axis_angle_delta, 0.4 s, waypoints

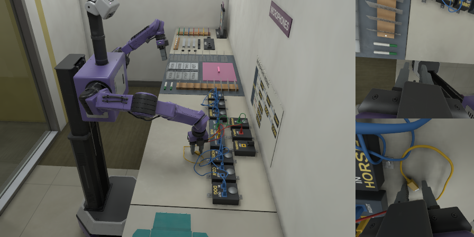R 534 -169 20, -4 12 -99, -95 -30 0, 34. L 311 490 263, 20 -22 -96, -6 -98 21, 28. Base. Camera 505 -1312 951, -5 84 -54, 100 6 0

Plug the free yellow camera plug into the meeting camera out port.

right position: -2.1 0.2 0.0
left position: 0.0 0.0 0.0
base: 0.0 0.0 0.0
